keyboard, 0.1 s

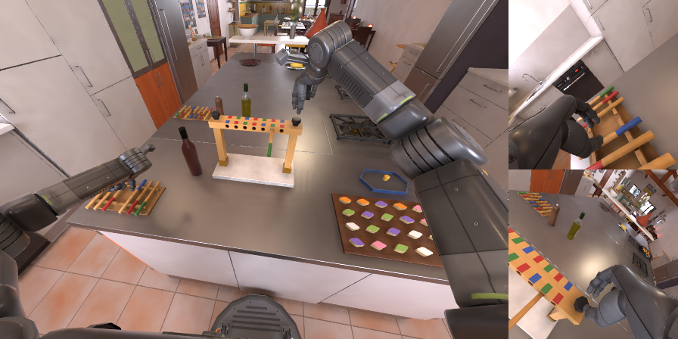R 154 269 572, 0 100 0, 1 0 100, 20, tips 15 29 124, 24 64 125, 7 65 126, -10 40 66, -21 39 60. L -507 531 425, -19 98 3, 97 19 -15, 20, tips 15 -29 124, 24 -64 126, 6 -64 125, -10 -40 66, -22 -39 59. Base. Head 4 45. Camera 604, 0 71 70, 100 0 0

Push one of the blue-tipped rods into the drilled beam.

R> x1 L> d1
